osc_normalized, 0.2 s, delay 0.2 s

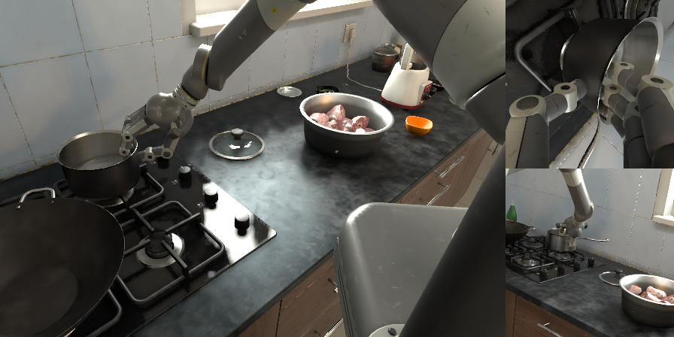R 507 587 122, -16 66 -73, -20 71 68, 0, tips 0 -16 174, 30 15 178, 0 8 177, -30 17 178. Camera -184 291 586, 81 1 -58, 5 -100 4

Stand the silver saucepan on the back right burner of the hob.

[0.001, -0.005, 0.053, 0.000, 0.000, 0.000, 0.90, 0.000, -0.024, 0.001, 0.000, 0.021, -0.001, 0.000, 0.021, -0.002, 0.000, 0.020, -0.002]
